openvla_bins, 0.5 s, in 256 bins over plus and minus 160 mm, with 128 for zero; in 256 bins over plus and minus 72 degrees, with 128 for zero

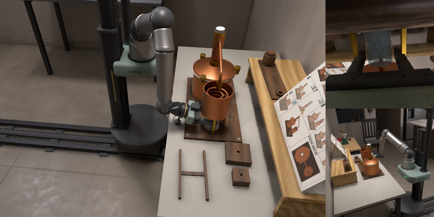R 226 40 1204, 97 23 7, 10 -66 74, 63. Base. Camera 1596, 1 -75 -67

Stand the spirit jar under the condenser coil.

105 125 130 128 128 128 147 128 128 128
